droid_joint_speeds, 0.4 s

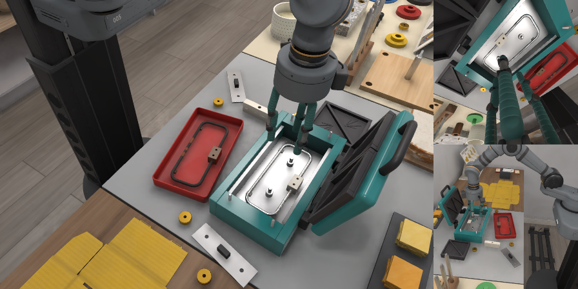R joints 30 -36 47 87 -14 52 -4, 622 -31 118, 1 0 -100, -6 -100 0, 56. Torso joints 804. Base. Camera 748 -508 647, -35 54 -77, 84 55 1

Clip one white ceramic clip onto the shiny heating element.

[0.15, -0.68, -0.27, 0.59, 0.11, -0.37, -0.38, 0.64, -0.001, 0.000, 0.000, 0.000]
